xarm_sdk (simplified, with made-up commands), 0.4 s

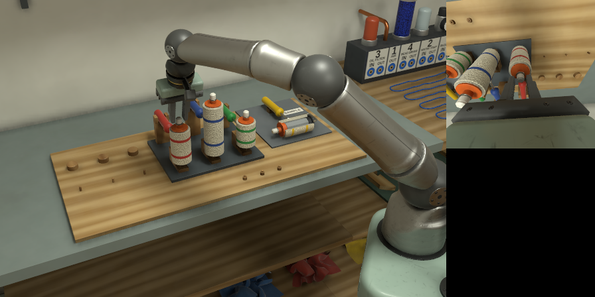R 666 -38 195, 18 -18 -97, 71 71 0, 24. Base. Camera 144 995 825, 30 -79 -54, -94 -35 -1
arm.set_servo_cartesian([665.6, -37.8, 194.6, -179.9, 15.1, 134.9])
arm.set_gripper_position(188)
base.move(0.0, 0.0, 0.0)

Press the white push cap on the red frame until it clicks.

arm.set_servo_cartesian([665.9, -38.1, 201.6, -179.8, 12.6, 135.0])
arm.set_gripper_position(231)
